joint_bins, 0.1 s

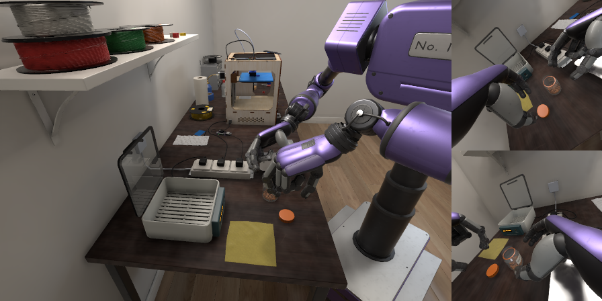R joints -44 34 8 144 1 -34 99, 489 -388 834, 55 61 -57, 74 -67 0, 93, tips 26 22 217, 42 141 220, 11 141 219, -17 71 116, -37 69 104. L joints 78 8 -89 106 46 -67 52, 586 -207 881, 0 -1 -100, -64 77 -1, 66, tips 26 -35 218, 41 -128 219, 11 -128 219, -17 -71 115, -37 -68 104. Torso joints 461. Camera 1119 126 1420, -51 -68 -53, -79 62 -3

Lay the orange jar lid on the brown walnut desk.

128 128 128 128 128 128 128 141 128 128 128 128 128 128 128 128 128 128 128 128 128 128 128 128 128 128 128 128 128 128 100 128 128 128 128 128 128 128 128 128 128 128 128 128 128 128 128
